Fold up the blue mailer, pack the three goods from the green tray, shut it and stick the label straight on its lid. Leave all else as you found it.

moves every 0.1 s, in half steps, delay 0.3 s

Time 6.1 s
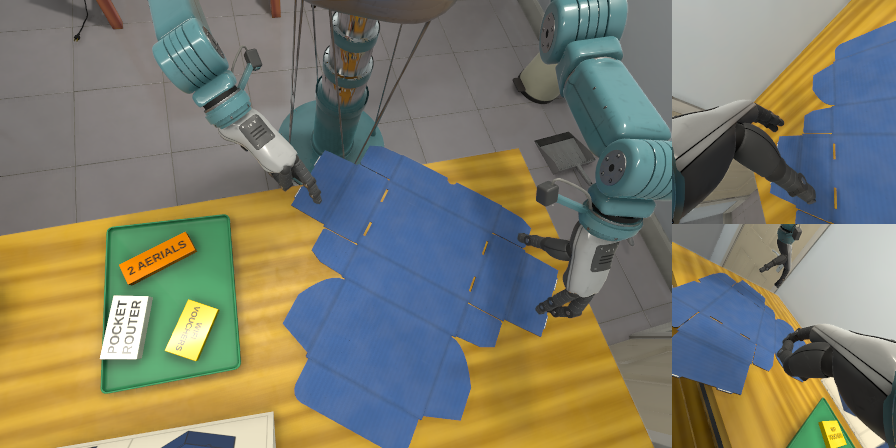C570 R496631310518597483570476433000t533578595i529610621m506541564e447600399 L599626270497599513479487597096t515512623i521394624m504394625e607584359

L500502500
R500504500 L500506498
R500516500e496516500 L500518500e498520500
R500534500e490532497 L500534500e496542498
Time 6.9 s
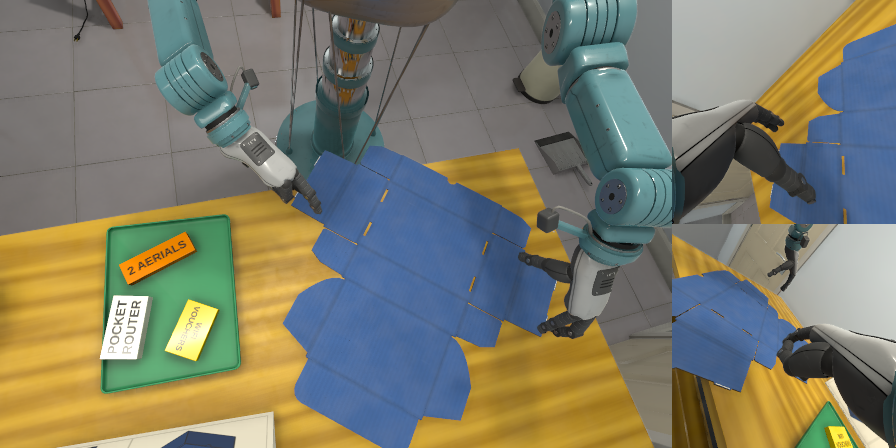C570 R497637308519597483571474435000t533578595i529610621m506541564e447603397 L600630265497599512478488597096t515512623i521394624m504394625e604584355

R500538500e490542497 L500538500e498554498
R500538500e487540495 L500536500e500554498
R500524500e483536494 L500524500e500550496
Re485518495
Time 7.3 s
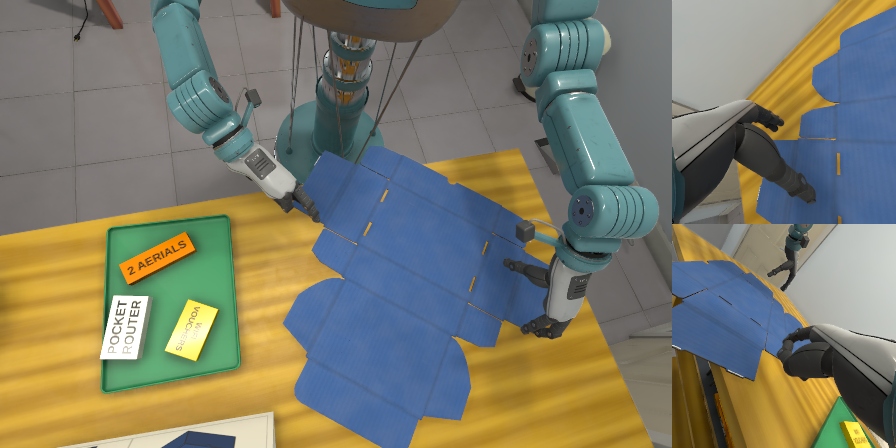C570 R497647307519597483571474435000t533578595i529610621m506541564e445612396 L600640265497599512478488597096t515512623i521394624m504394625e604595355

R500498500 L500498500
hold
hold
hold
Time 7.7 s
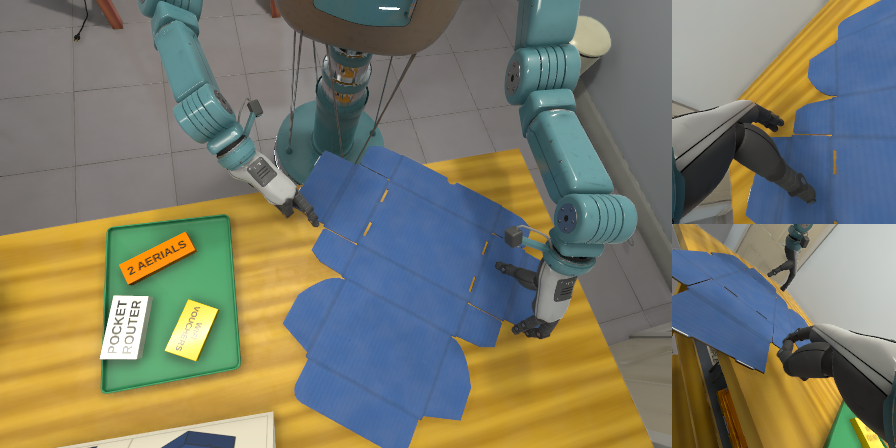C570 R497653307519597483571474435000t533578595i529610621m506541564e442619395 L600646265497599512478488597096t515512623i521394624m504394625e604605354

R500514500 L500514498
R502524500 L504524498
R502528498 L506528497
R502528498 L506528497
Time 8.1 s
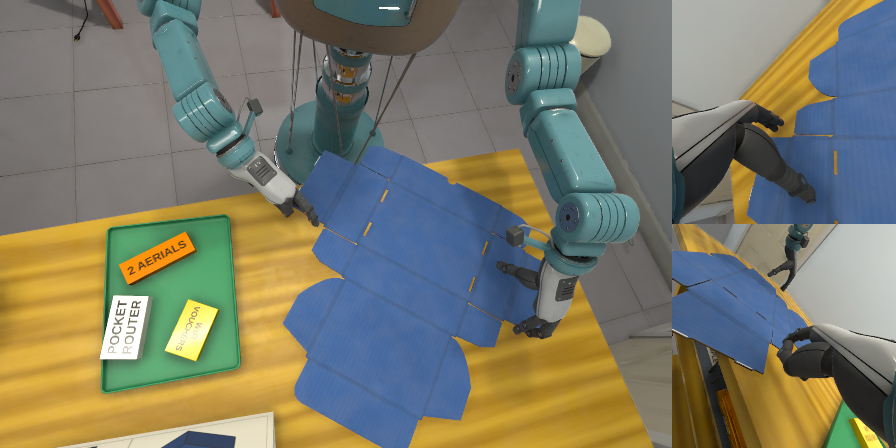C570 R497652307519597483571474435000t533578595i529610621m506541564e442618395 L600645265497599512478488597096t515512623i521394624m504394625e604605354

R502528498 L506530497
R502526498498498500500 L504526496
R502516500 L504516498
hold
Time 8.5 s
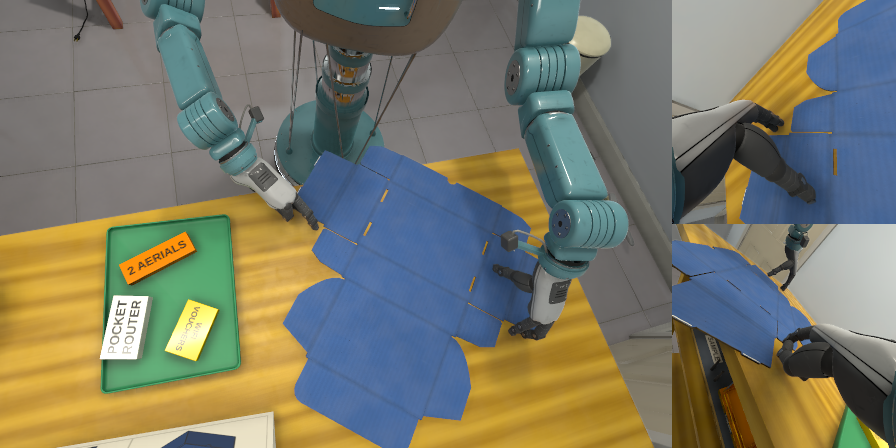C570 R497658307519597483572475435000t533578595i529610621m506541564e443619396 L601650264497599512478488597096t515512623i521394624m504394625e604605354

Lm500497500
Ri500498501 Lm500496500
L500512504
R509508507 L501512514m500495500
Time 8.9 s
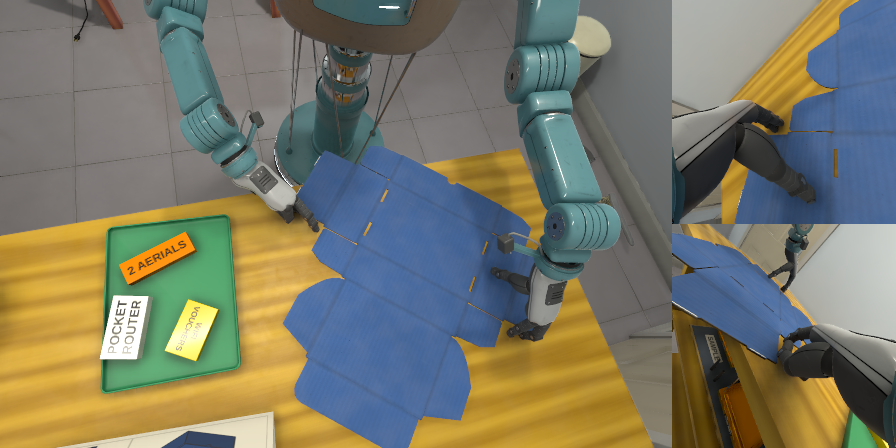C570 R497660307520596481572473436000t533578595i529611621m506541564e444619396 L602652264498599510478490597096t515512623i521394624m504396625e603605354

R514506515i500497501 L503510528m500495501
R511508513 L508510533
Ri501496502 L512508535
R502506502i502496502 L514508535m498505501
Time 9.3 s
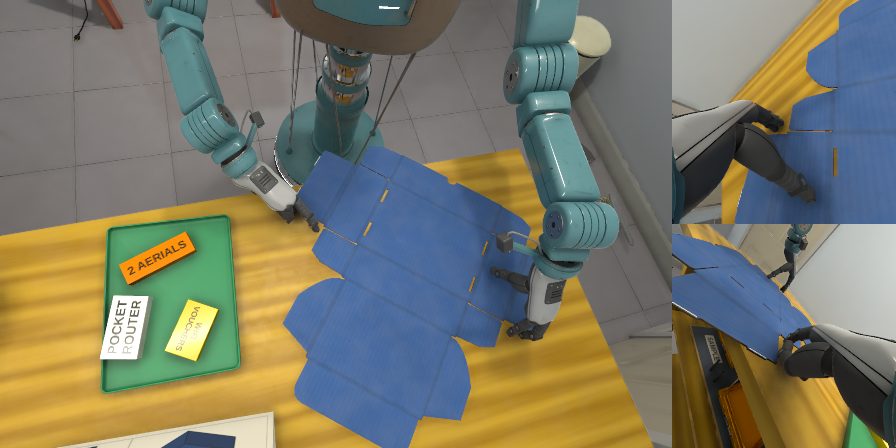C570 R497660307520596481572472436000t533578595i528611621m506541564e444620396 L602652264498600510478490597096t515512623i521394624m504394625e604606355

R500506500i502495502 L514508535m498508502
R498506498 L514508537m498509502
R496508496i502495502 L514508539m498510502
R495508494i502495502 L517508545m498510502
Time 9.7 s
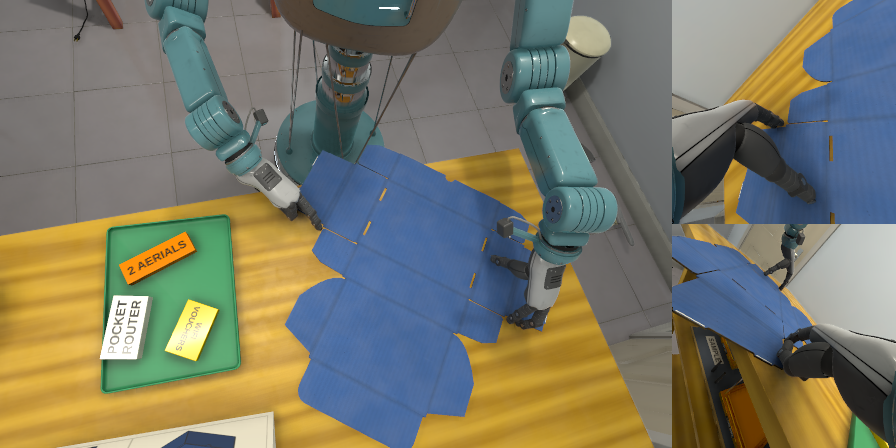C570 R499660308520596481571472436000t533578595i527612621m506541564e444620397 L603652271498600510478490597096t515512623i521394624m505386624e607612361

R495508494 L517508550m499510502
R495508494 L518510554m499509501
R497508492i498495502 L516510559m499509501
R497508492i498495502 L517508565m500508501
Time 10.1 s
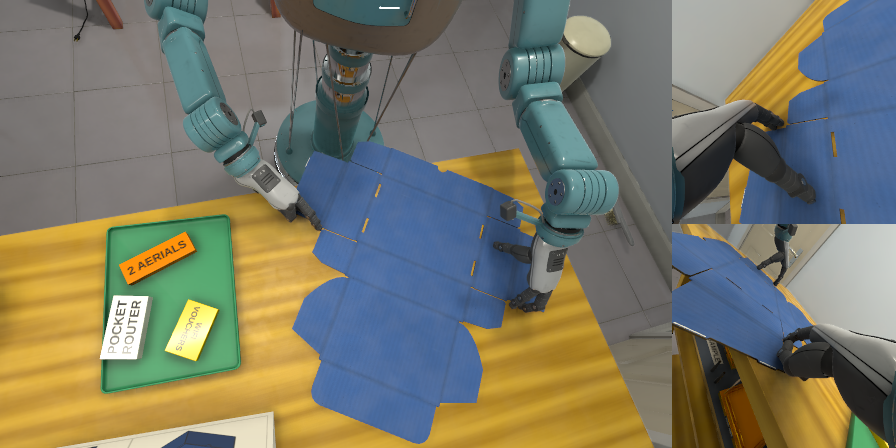C570 R498660307521596481572472436000t533578595i530611621m506541564e444620396 L606652278498600510478490597096t515512623i521394624m504390625e610616367

R497508490i497495502 L517508567
R499508490 L515508569
R501508490 L513508571
R501510490i496496501 L514508573
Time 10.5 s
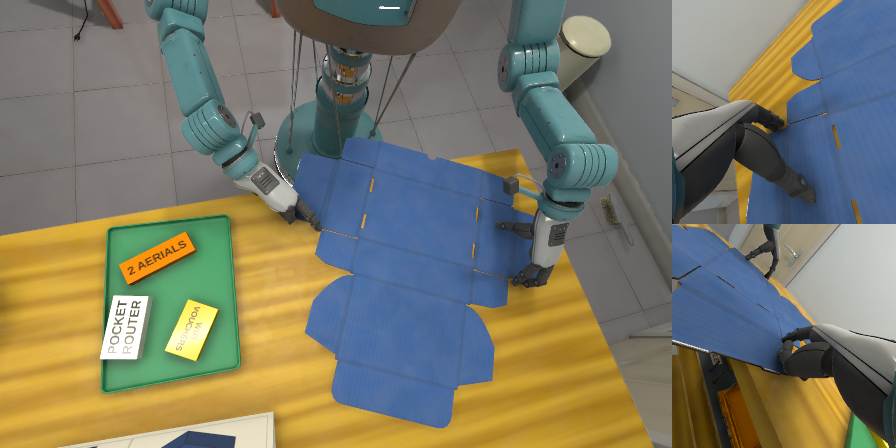C570 R498660306521596481572472436000t533578595i532610621m506541564e445619395 L609652289498600509478490597096t515512623i521394624m503394625e614622377

R503510490 L514508573
R505510491i495497501 L511508569m500505502
R507510493i495498501 L509508565m500504502
R507510493i495498501 L506508562
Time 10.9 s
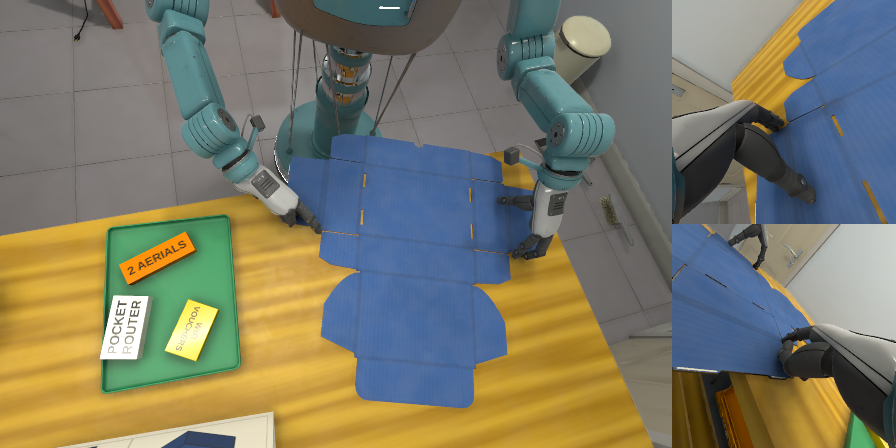C570 R498660305521596481572472437000t533578595i532608622m506541564e445619394 L612652303498600509478490597096t515512623i521394624m504395625e619626390

R508510495 L504510558m499505501
R508510495i497499501 L504510554
R508510495504502504500 L503508550
R508510497i499500500 L503508544
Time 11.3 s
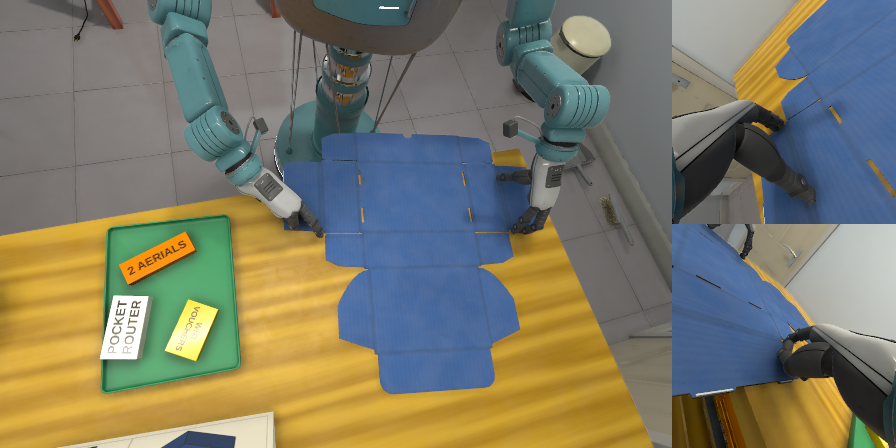C570 R500660303521596481572472437000t533578595i528608622m506541564e447619393 L614652316498600509478490597096t515512623i521394624m505393626e621628402

R508510497 L500508540m499506501
R510510499i501501500 L500508536
R510508499 L501508532
R508502495 L504500518
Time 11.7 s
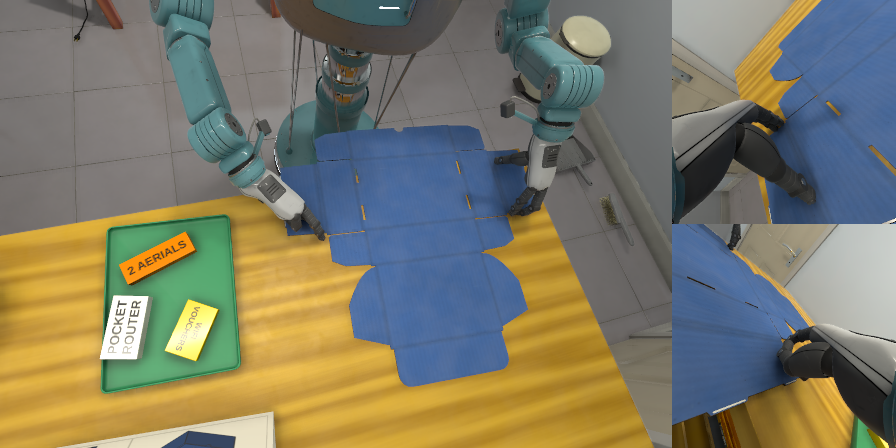C570 R501660303521596482571472436000t533578595i526608622m506541564e448619392 L614652326498600509478490597096t515512623i521394624m504393625e622628411

R505488491i502499500 L504488502
R501456490i502500500 L505456493
R499428490i502500500 L505428493502500500500m500499500
R497444494i501501500 L502444498m500496499
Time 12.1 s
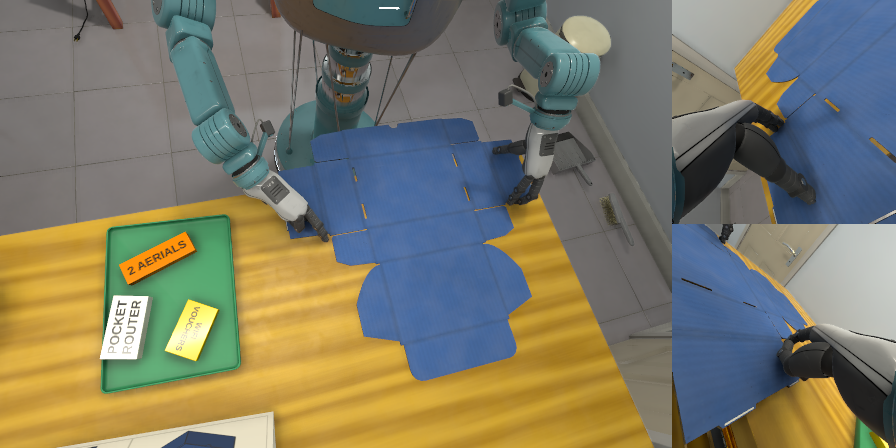C570 R502660302521596482571472436000t533578595i526610622m506541564e449619391 L615652331497599510478490597096t515512623i521394624m504395626e623628417

Lm501495499
hold
hold
hold
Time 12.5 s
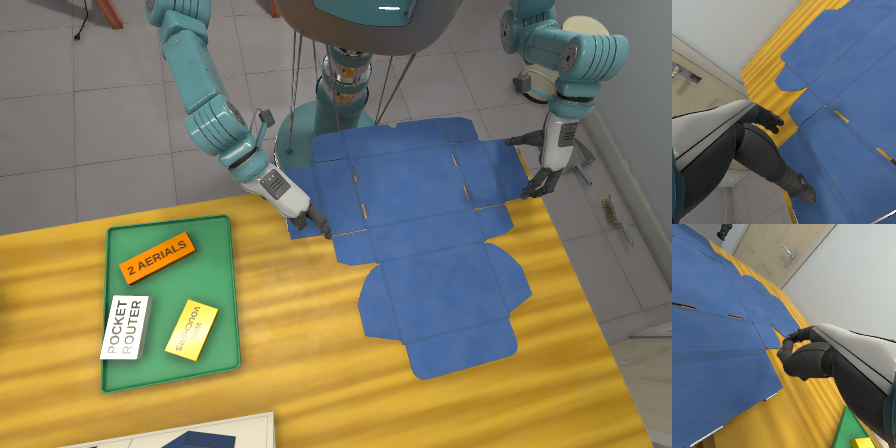C570 R502649300519597483572474435000t533578595i529610622m506541564e447616388 L615642331498599511478488597096t515512623i521394624m504397626e625627410

R500500500 B500500501
B499500509
B498500525
L502500500 B496500541
B495500554
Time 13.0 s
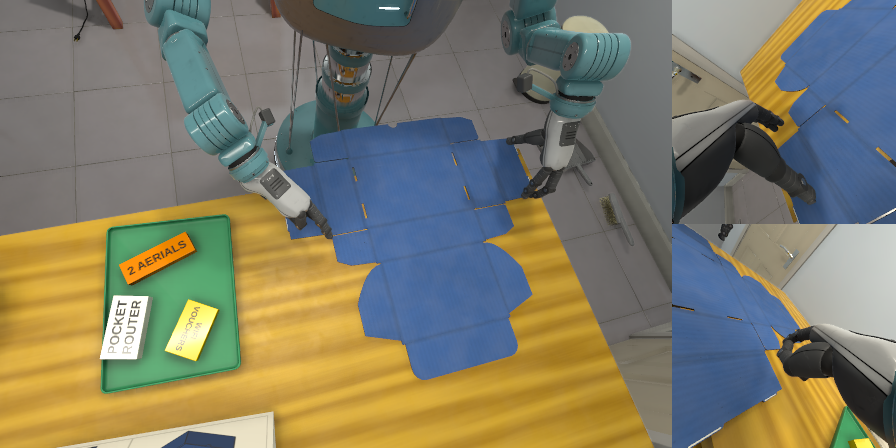C570 R503649300519597483572474436000t533578595i529610622m506541564e447616388 L616641331497599512477488597096t515512623i521394624m504394625e625627409

B494500562
B494500566
B494500563
B495500555
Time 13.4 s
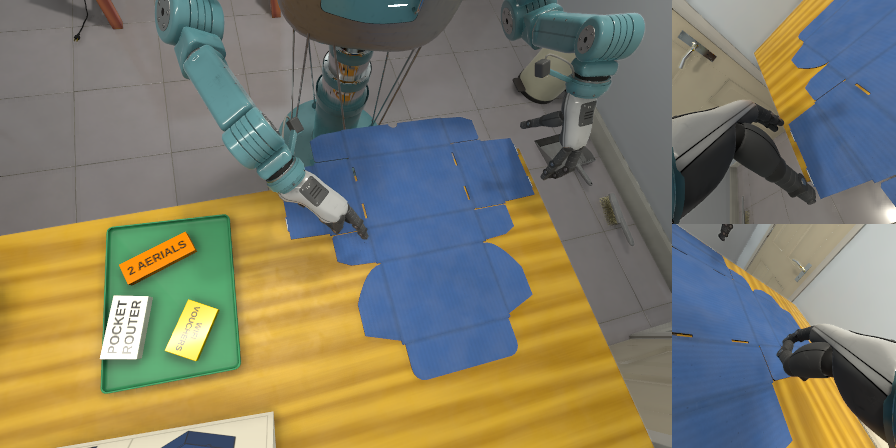C570 R522649299522597486580474446000t533578595i529610622m506541564e453616380 L630641344496599511465488593096t515512623i521394624m504394625e628627421

B496500542
B497500527
hold
hold
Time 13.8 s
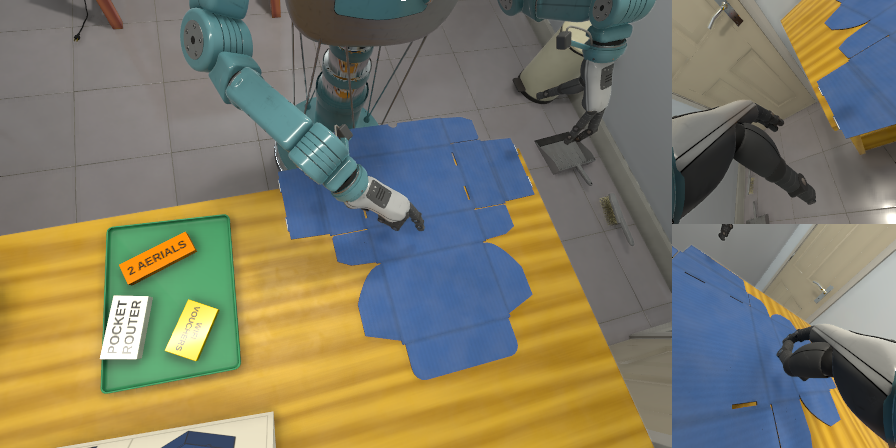C570 R547649301524597490589474461000t533578595i529610622m506541564e466616368 L645641365494599510449488585096t515512623i521394624m504394625e630627441

hold
hold
hold
R496500504 L500500496500500502500
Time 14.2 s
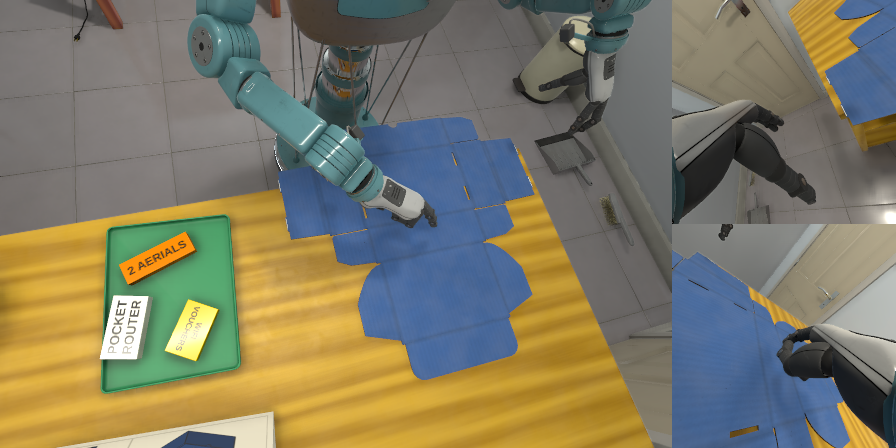C570 R551649302524597491590474464000t533578595i529610622m506541564e469616365 L647641369493599510446488583096t515512623i521394624m504394625e629627447

R483502530500504500500 L492496477500496516500t500494501i500506501m500506500
R470502557500506500500 L485492455501490530500t500489501i500511501m500512500
R461504572500506500500 L482490446502488536500t500488501i500512501m500512500
R460504575500508500500 L482492444500488538500t500487500i500512500m500512500
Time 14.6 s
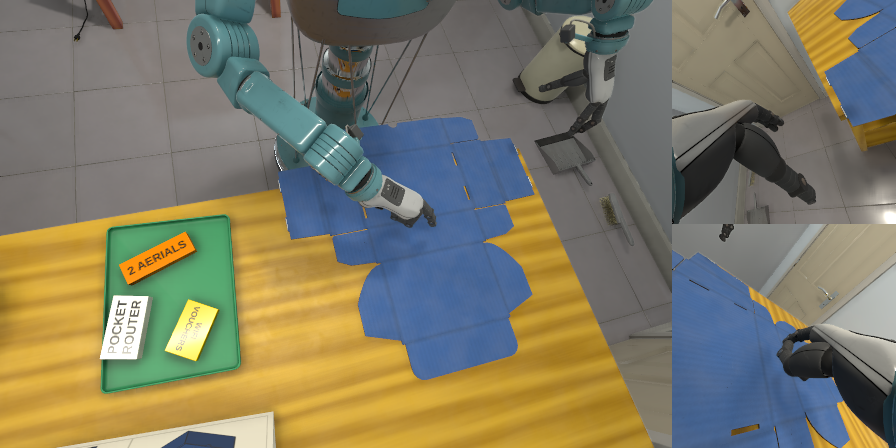C570 R551649303524597490590474464000t533578595i529610622m506541564e469616365 L647641368492599510446487583096t515512623i521394624m504394625e629627446

R462504576500508500500 L484494445500488538500t500488500i500512500m500512500
R462504576500506500500 L484494445500488536500t500487500i500511500m500512500e502490441
R461504574500506500500 L482494444500488536500t500487500i500512500m500512500e517482454
R461504572502508500500 L482494446502488536500t500489500i500511500m500512500e527478465
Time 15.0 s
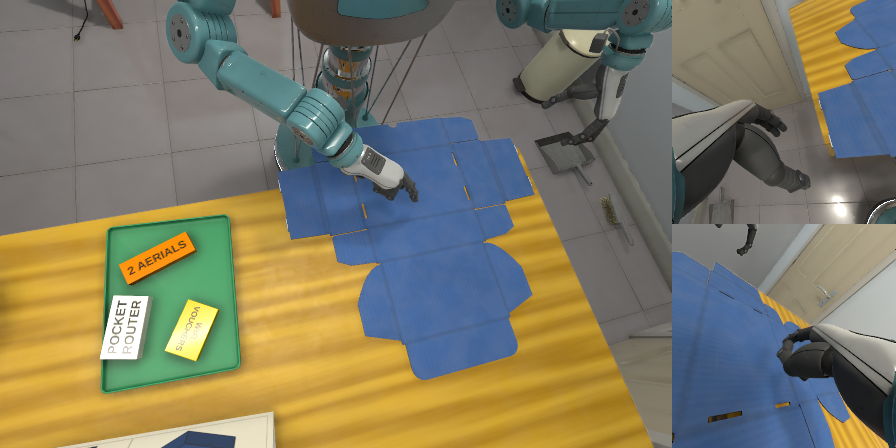C570 R543650318523597489587474459000t533578595i529610622m506541564e458621376 L642640357465593509445471578071t515497624i521410626m505409625e629627431

R461504572502508500500 L484494445502488538500i500505499m500502499e527476469
R461504574500506502500 L484494445500488538500t500501500i500502500m500501500e515482466
R461506574500506502500 L484496445500486536500t500498500i500502500m500502500
R463510572500508500500 L484498445500486536500t501491498i500507499m500505499
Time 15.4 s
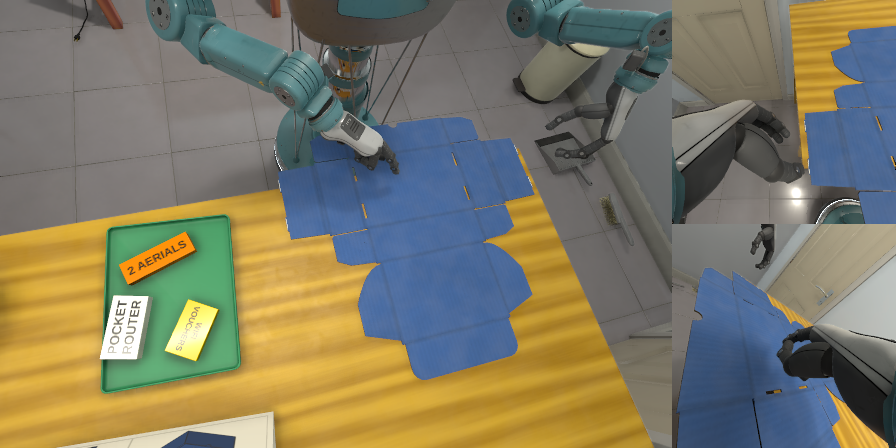C570 R534650334523596488585474454000t533578595i529610622m506541564e447622390 L637638345440580506448456573042t515482624i521425626m505424625e631624421

R472532555500508500500 L484498447500488538500t500499500i500501500m500501500
R482550536500506500500 L484498447500488538500t500495500i500504500m500502500
R492546517 L484498445500488536500t499503501i500497501m500500501
R498528504 L482500446500488536500i500498500
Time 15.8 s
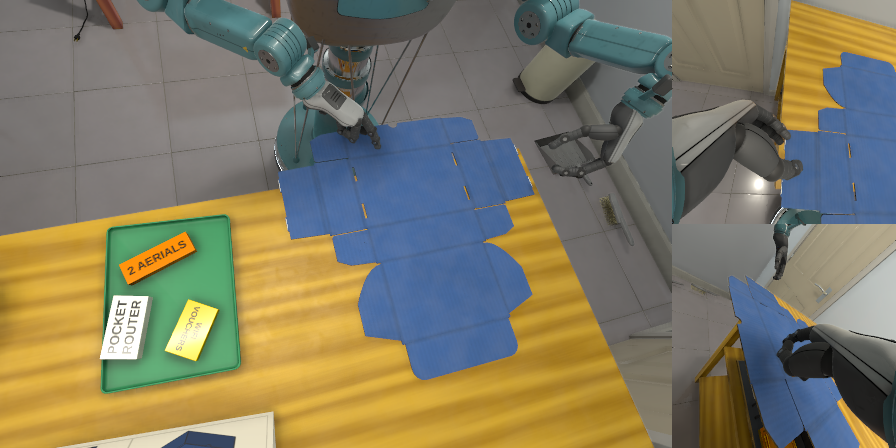C570 R527652349522596486582474450000t533578595i529610622m506541564e438620406 L633636333420560500456442568034t516477624i521429625m505427625e632620412

R500518498i500501499 L482502448500486536500
R502518498 L480508448502488536500
R502520498i500500499 L483520452502488534500
R502518498i500499500 L482530458501488532500
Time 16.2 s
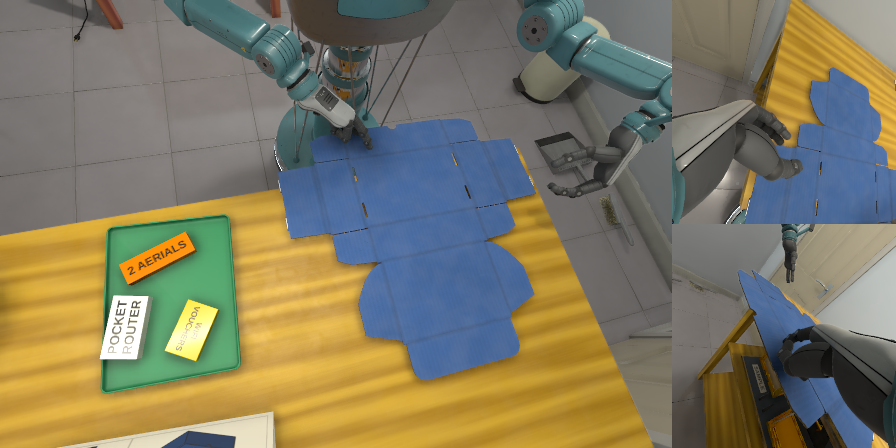C570 R525660352522596486581473448000t533578595i529611622m506541564e436620413 L629635322407536493469431565036t515479624i521427625m505427625e629617402

R500518498 L483542470500492520500
R500516498i500498501 L482548478
R500512498 L489534489
hold
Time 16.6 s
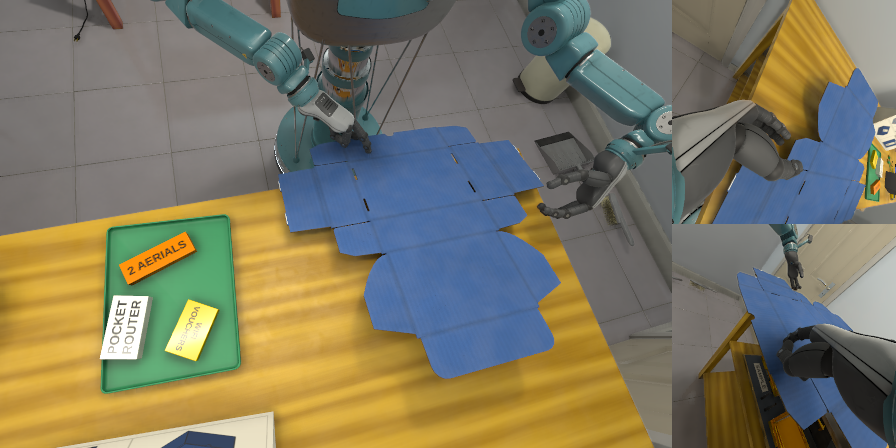C570 R525664352522596486581473448000t533578595i529611620m506541564e437620413 L625639312402512486481424562037t515479625i521427625m505427626e627613395

hold
Ri499497502
L496500498
L473500493
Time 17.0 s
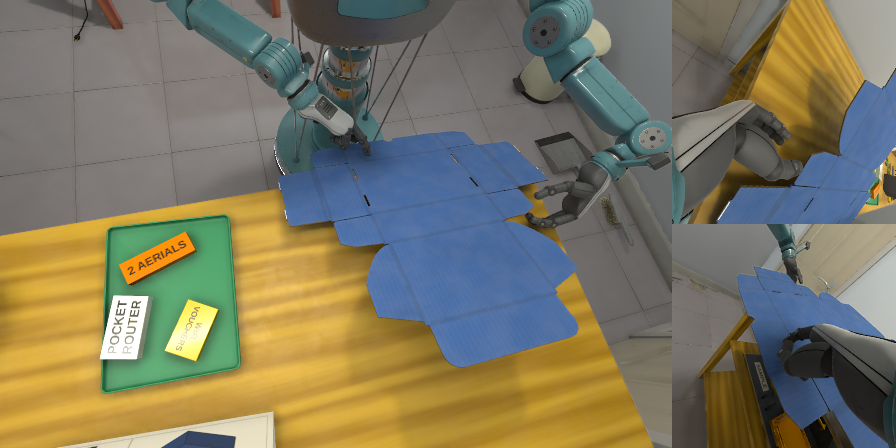C570 R525665352522596486581473448000t533578595i529611621m506541564e437620413 L623644310402511485482424562037t515479625i521427625m505427626e626611393

Ri500498501 L446500487
Ri500499500 L432500485
Ri500499500 L430500485
L432500485
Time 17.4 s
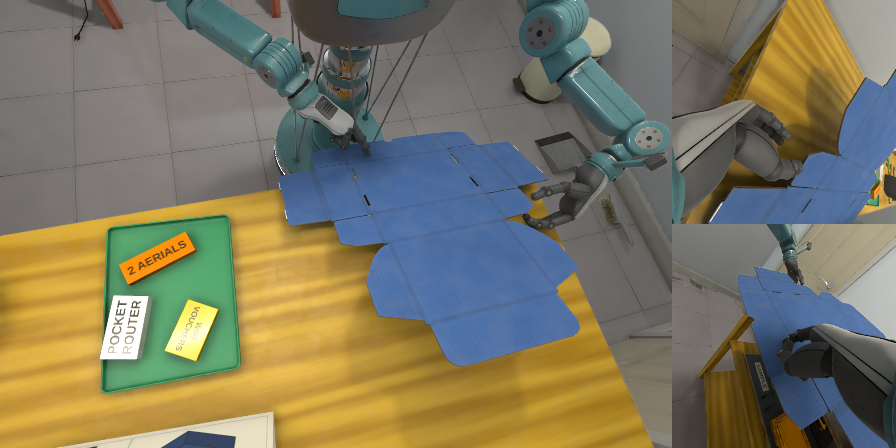C570 R525665352522596486581474448000t533578595i529610622m506541564e437620413 L619644309402512485481424562037t515479625i521427625m505427626e625612393

R500500500i499498500 L436500485
R500492500i499499500 L459500490495502494500e485510508
R500482500 L484498498489504491500e503508512
R502474498 L498498502487506489500e509506513
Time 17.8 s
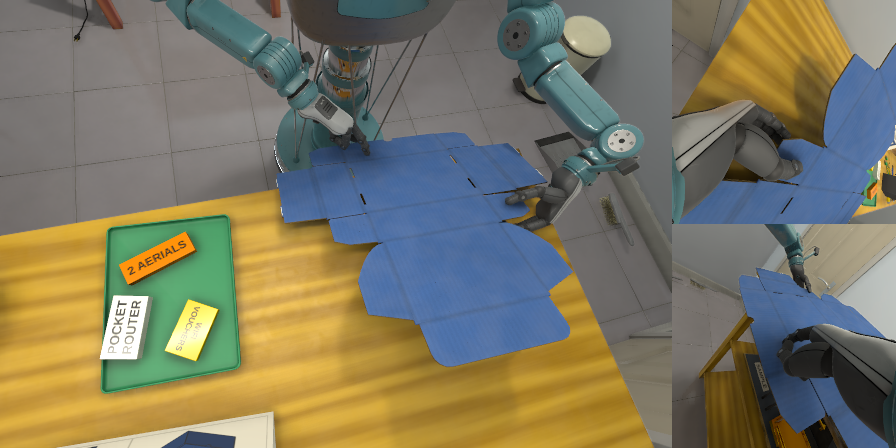C570 R525665352522596486581473448000t533578595i529609622m506541564e437620413 L605644306402512485481424562038t515480625i521427625m505427626e616616394

R506472495500502500500 L498498502487506489500
R528458479494506501500i500501500
R552446462488510501500
R573448450486514501500 L500500500500500500500i500501500
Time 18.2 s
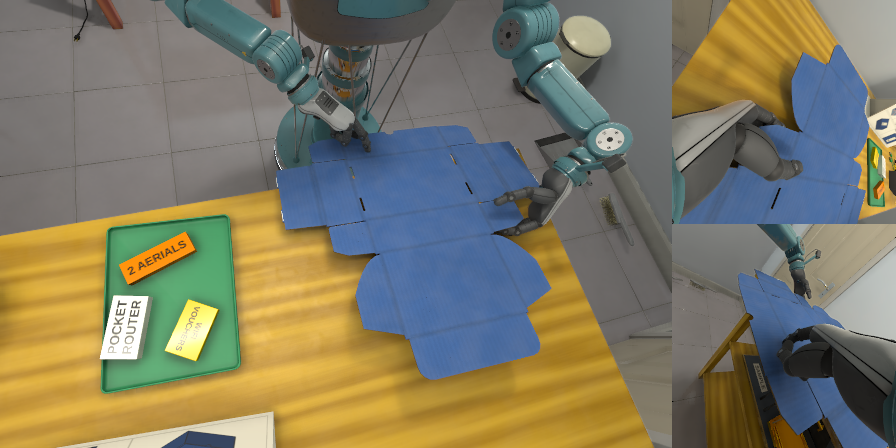C570 R525661352522596486581474448000t533578595i528608622m506541564e436620413 L601644305402517487479430568038t515480625i521426625m505427626e615618396

R581460447484514502500
R587476447484512502500 L500500500
R591490446484512502500
R593498446484512502500e597514466
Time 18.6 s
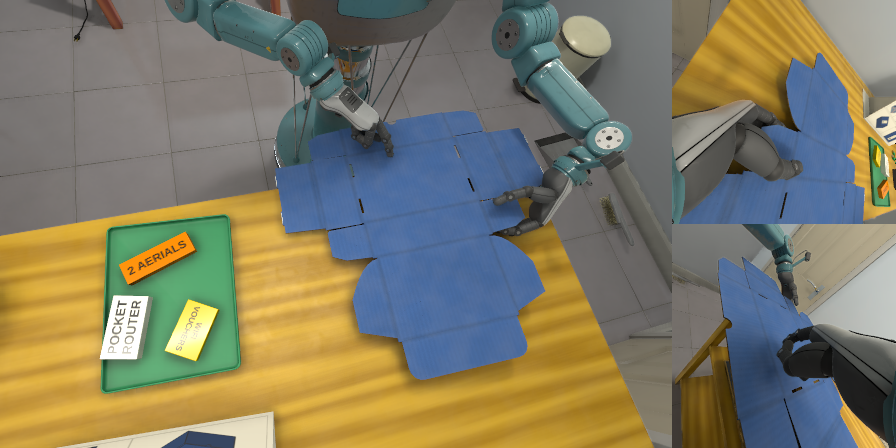C570 R537651343520595476577470444000t533578595i529609622m506541564e449627410 L601644305403519488478432570038t515480625i521426625m505427626e615618396

R587500451484512500500e571502450
R555512468488508499500e527496455
R521526488e493494469 L500500500498500498500
R502534498e478494478 L496498504491502495500e509506513
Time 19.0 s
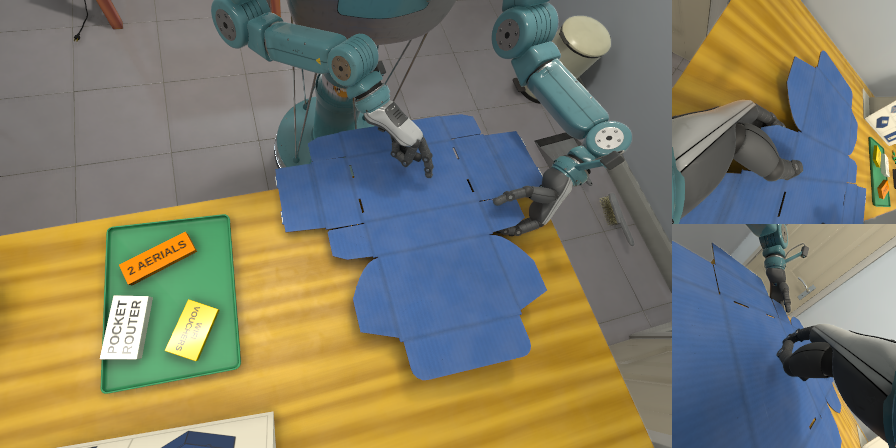C570 R556649331516592464573465441000t533578595i529609622m506541564e471633403 L601644305403519488478432570038t515480625i521427625m505427626e615618396

R498534498e478494482 L495496509487504491500i500501501e516510522
R498534498 L495494511483506490500e519512526
R500534498 L491494509481506490500e517510524
R500536498 L491494509483506492500i501504499e519508524
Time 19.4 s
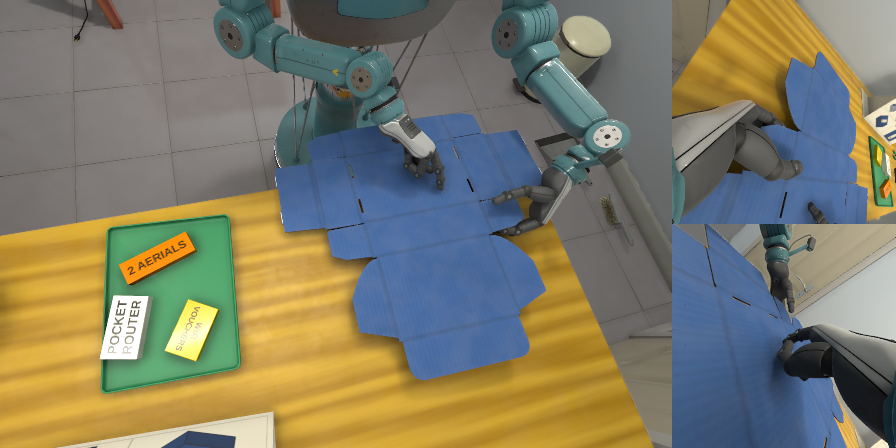C570 R561654328515591460571462441000t533578595i529609622m506541564e474632396 L600644306403521488477435573038t515480625i521426625m505427626e615619397

R498538498 L489494509483506492500i501506499e518508522
R498532500 Li501509499
Ri502495502 Li501511498
L496496498498502500500t500498500i501506499m500501500
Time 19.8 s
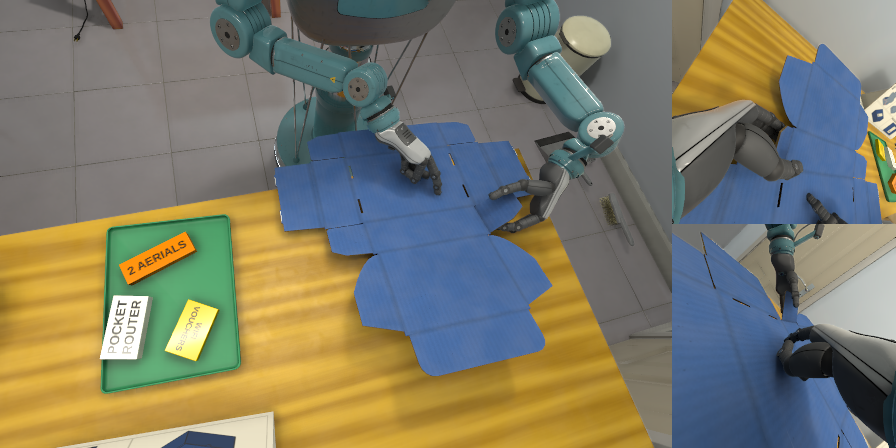C570 R561659327517590459571460441000t533578595i528613620m506541564e472631396 L599643308404527489475446581041t515480625i521421626m505427626e619621403

R500520498505500508500i503493503 Lt501494499i500507498m500502499
Ri503492503 Lt501493499i500507499m500503499
Ri503492503 L498496496498502502500
R498522500t500498502i503491503 L499496494498506502500
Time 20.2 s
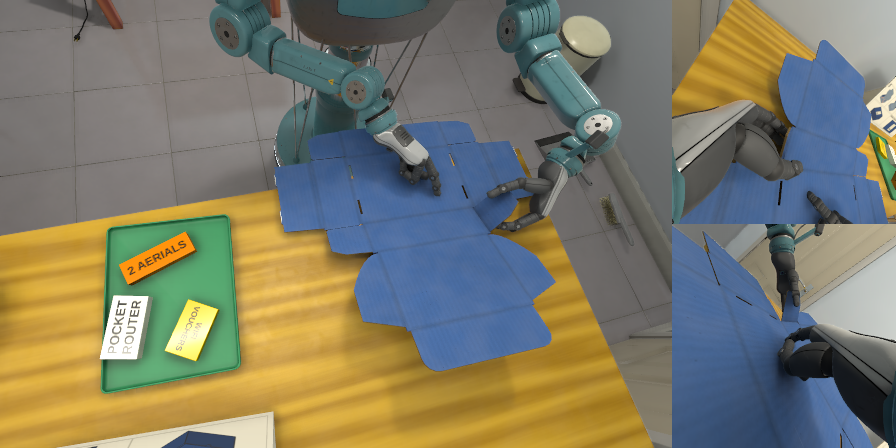C570 R561660327518589459570459442000t533579593i527614620m506541564e472632397 L599643308405529489475449583040t515479625i521420626m505427625e620622405

R498524500i503491503 L501496492496508502500e515488486
R498526500i503491503 L501496494494508501500e517488492
R498528500t500498503i504490503 L501496494492506501500
Rt500497503 L500494496490504499500
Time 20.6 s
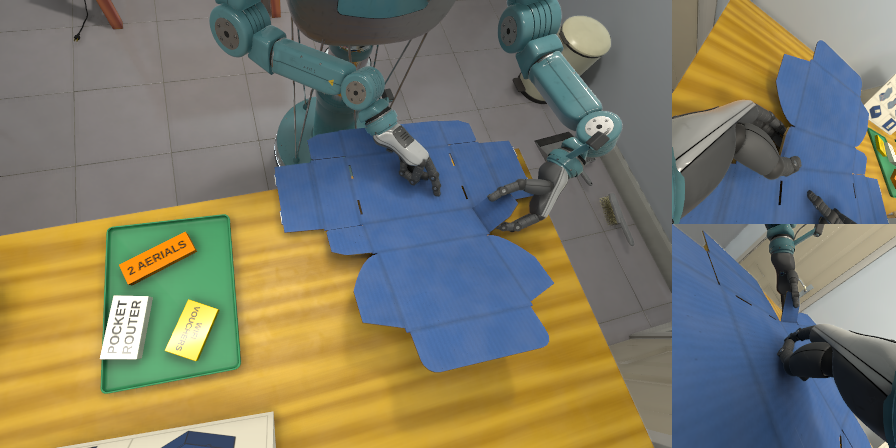C570 R561660327518589459570459442000t533579593i528613620m506541564e472632396 L599643308405529491477449583034t516474624i520419626m505430625e621621404

Rt500497504i504489504 L500494498488504499500
L498492502486504499500
Rt500496505 L498492502486504497500
Ri503488504 L498492504484504498500
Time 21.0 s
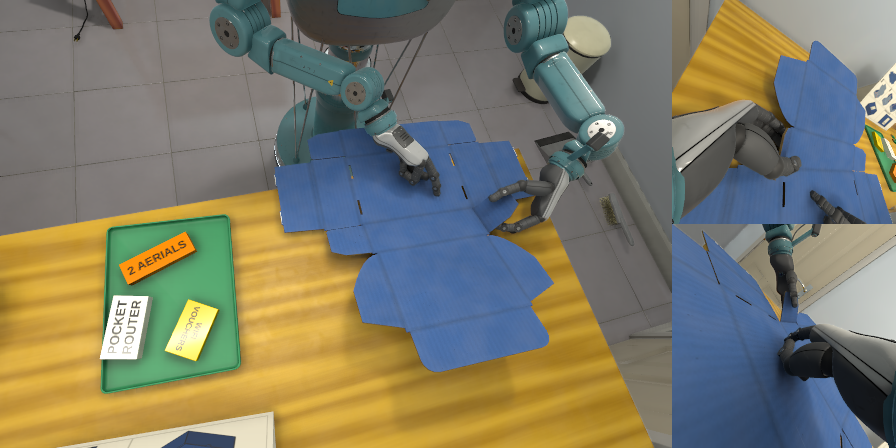C570 R561660327519589458570458442000t533579593i528612620m506541564e472632397 L600644308405529493479454586034t516474624i519420626m505430625e623620403

L499492508479504496500
Rt499496505i503488504 L497492512477504496500
Ri503488503 L495492515477504496500
Rt499495505 L497494510
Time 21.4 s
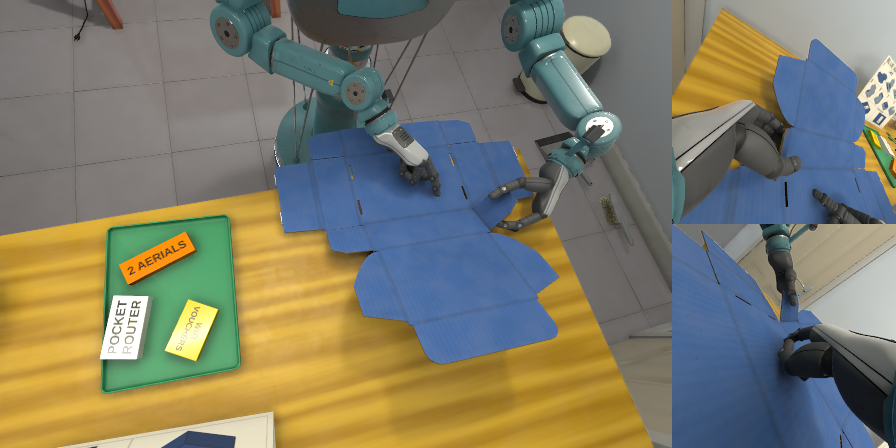C570 R561660327519589459570458442000t533579593i528612621m506541564e472632397 L600643309405531492480463591033t516474624i519420626m505430625e623621405

Ri503488503 L498496504494502499500
L498496500
Rt500495505
L496496500496502500500
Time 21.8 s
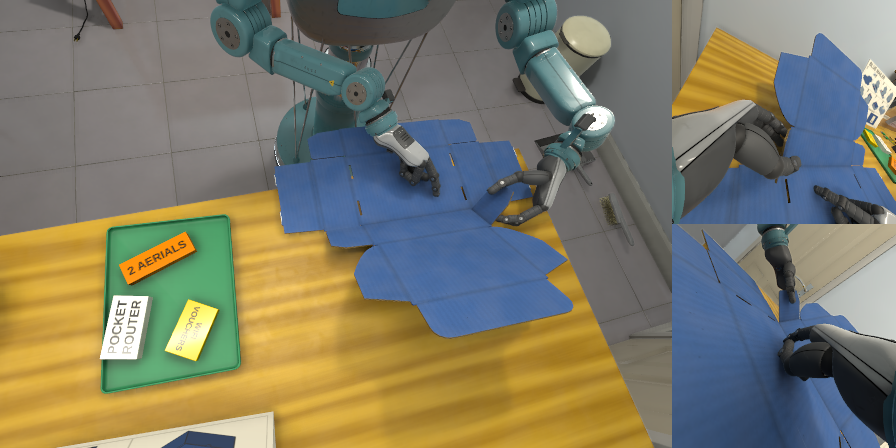C570 R561660327518589459570459441000t532579594i529610621m506541564e472632396 L600642312406533490481474595033t516473624i520420626m505430625e622624410

L495496509488500499500
Rt500494506 L493496515477498496500
L492496519475500495500
L492498519475506493500
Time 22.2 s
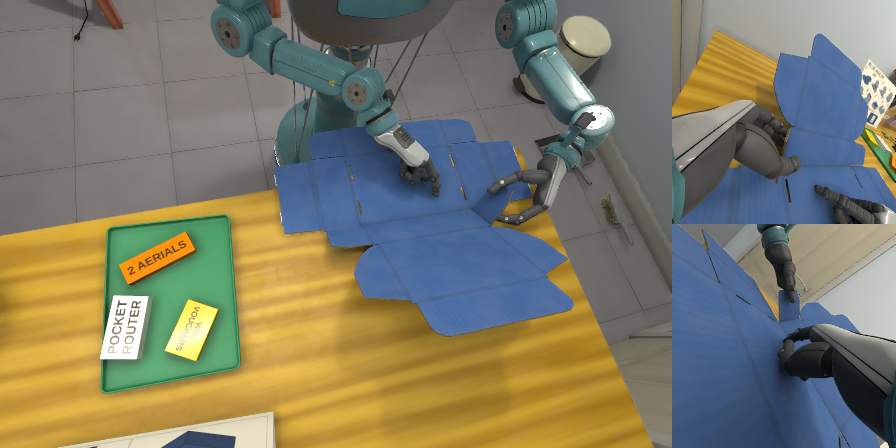C570 R561660327518589459570459441000t533579594i529610621m506541564e472632396 L599642312406533489480476595033t516473624i520420626m505430625e622624410

L492500519475508493500
Ri503490503 L492500519475510495500
L490502521477510494500
Rt500494506 L490504519479510492500
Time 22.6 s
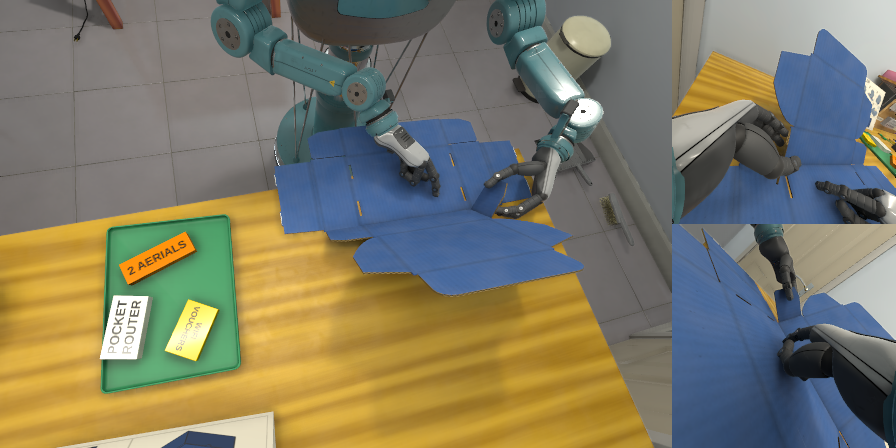C570 R561660327518590459570459441000t533579594i529609621m506541564e472632396 L599642316408536483480493598033t516473624i520420626m505430625e619627416

Ri502491503 L489504513485506495500t500497499i501509499
Lt500496499i501510499m500501500
Ri502492503 Lt500495499i501511499
Lt500495499m500502500
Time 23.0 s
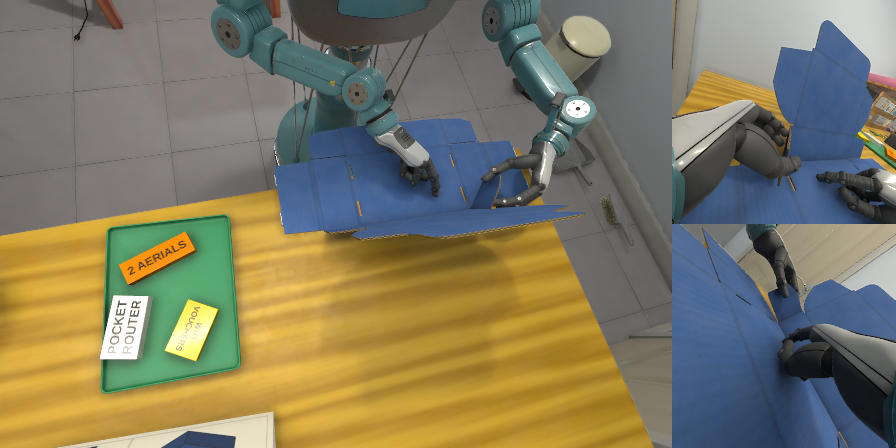C570 R561660327518590459570459441000t533578594i529609622m506541564e472632396 L599643319409538481484510598034t516473624i520420626m505430625e618629420

L492502499504504500500t500495499i501512499
Rt500494507i502493502 L497502486516502502500t500499500i501510499m500499500
Ri501492502 L499500474533500507500t499505501i501508500m500496501
Ri502493502 L502502466541498508500t499509502i501506500m499495501
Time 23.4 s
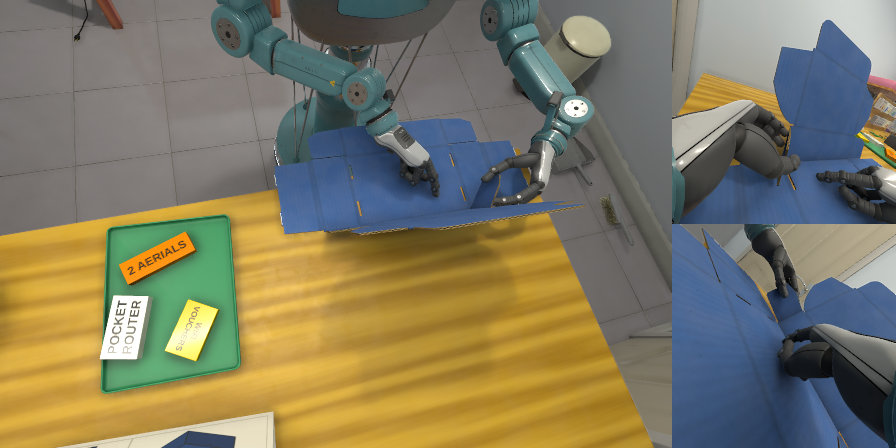C570 R561660327518590459570459441000t533578594i529609622m506541564e472632396 L598643319409537481484511598031t516471623i520420626m505431625e617629421

L504506463543498508500t499508501
Ri502493502 L504512465543498508500t499506500i501504499m500498500
Rt500493506i502494502 L506514465543496506500t499504500i501505500
L507516467543496506500t500501500i501504500
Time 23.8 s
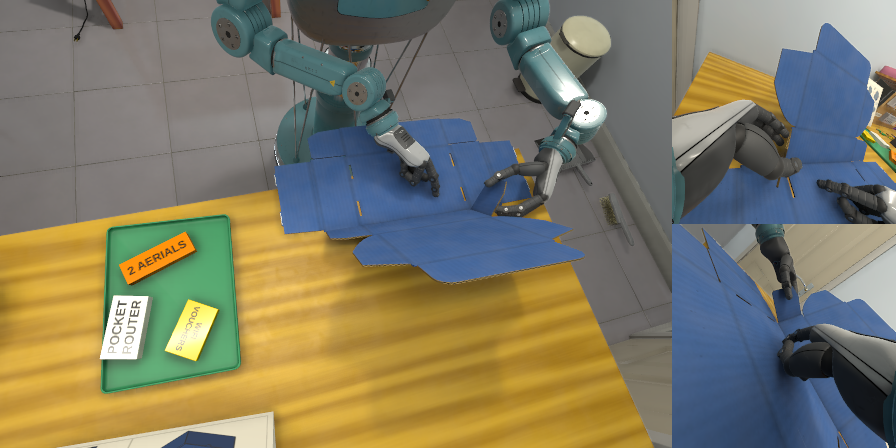C570 R561660327518590459570459441000t533578594i529609622m506541564e472632396 L599642314408537487482488598037t515478624i520423626m504427625e621626415

Ri501494501 L507518471541496504500t500499500i501503500
Ri501494501 L504512481526496501500
hold
hold
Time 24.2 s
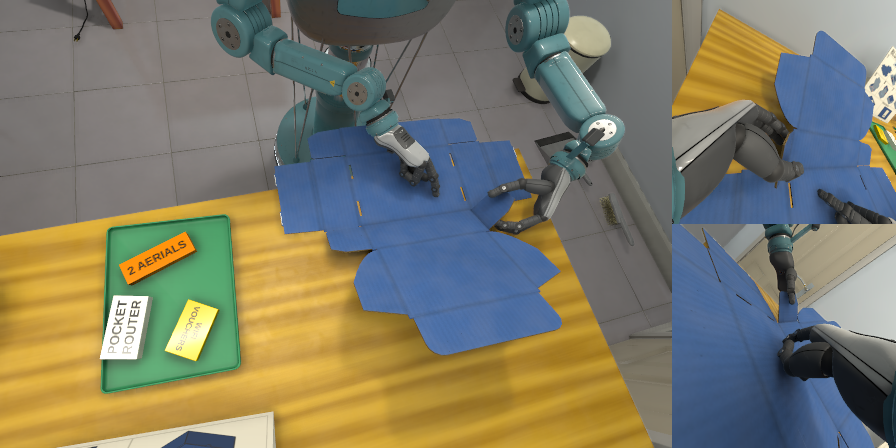C570 R561660327518590459570459441000t532579594i529609622m506541564e472632396 L601645308406535496481458589040t515482625i521427626m504426625e624620404

Rt501492508
L502504496t500497500m500503500
L501512488506498503500t500495500m500505500
Ri501494502 L496520478513496505500t500495500m500505500
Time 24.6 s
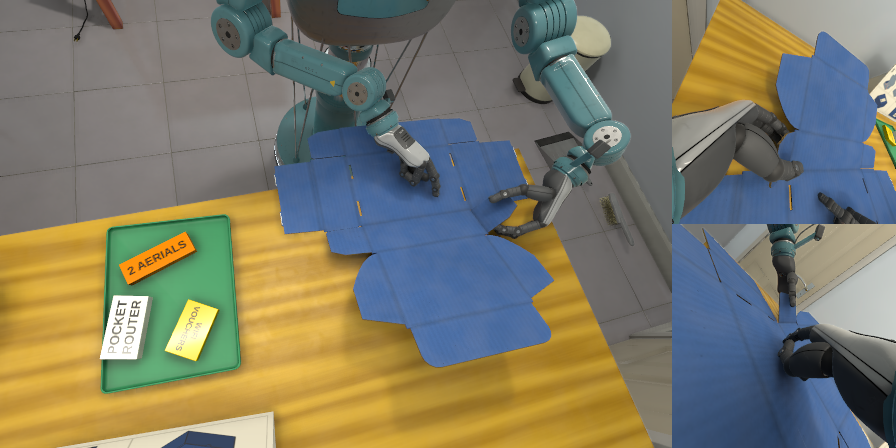C570 R561660327518590460570460441000t532579593i529609621m506541564e472632396 L601646307406535497479452585039t515481624i521428625m504426625e625617399

L486516477513496505500t500499500m499500500
Rt501492508 L478510482511496505500t501492498i499506499m500502499
Rt501492509 L472506487t501484496i499512498m500505498
L473504491t502478493i499516496m500507498
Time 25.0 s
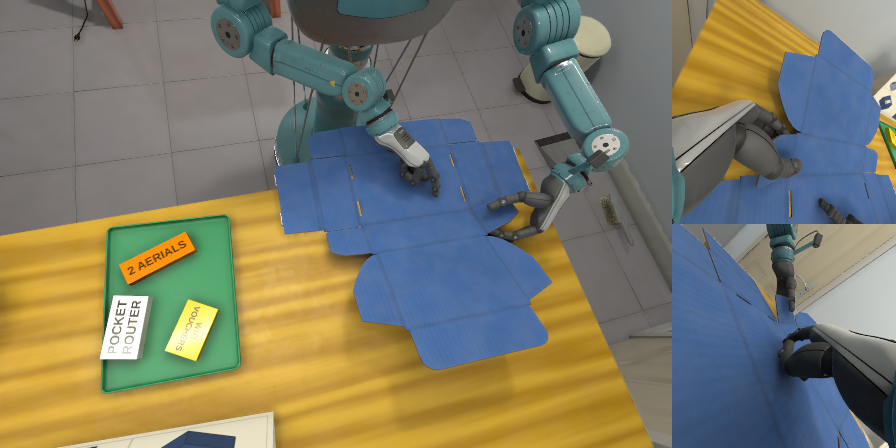C570 R561660327518590460570460441000t533578594i529609621m506541564e472632396 L600648304406533498479447582032t515477624i522428625m504431625e624615396

L478498498500504500500t501485495i500511497m500504499
Rt501492508 L488494503498506498500t499512504i501494502m500496502
Ri501495502 Lt498519506i501490503
L498498500i500490503
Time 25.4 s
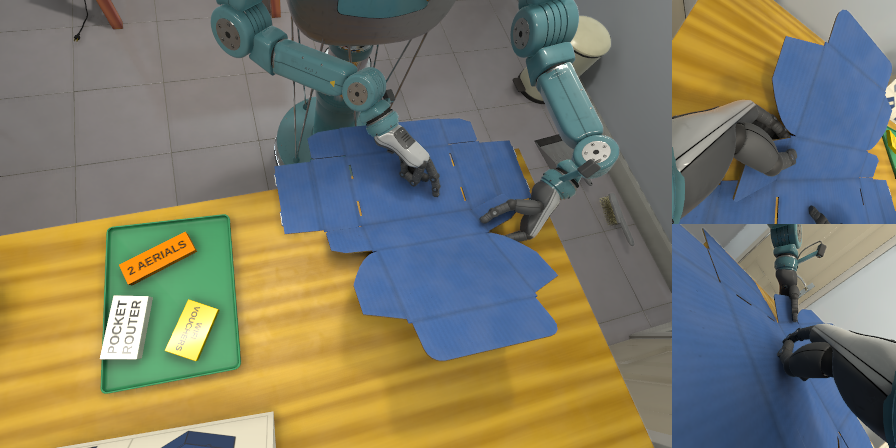C570 R561660327518590460570460441000t533578595i529609621m506541564e472632396 L595649302405532497479443580005t517459620i521440623m504437623e621614393

Rt501491508 Lt500506501i500494501m500499500
Ri501495502 Lt500501500
Lt500499500i500499500
Ri501496502 Li500501500
